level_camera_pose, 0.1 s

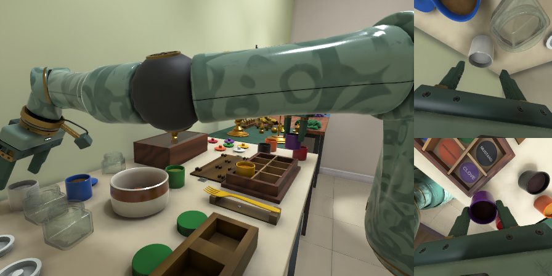R 309 153 729, 0 100 0, -46 0 89, 52. L -393 187 420, -50 86 2, -3 0 -100, 72. Base. Camera 265, 1 22 97, 100 -3 0
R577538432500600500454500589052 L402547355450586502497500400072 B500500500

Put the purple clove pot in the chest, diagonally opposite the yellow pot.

R570539424500600500454500589042
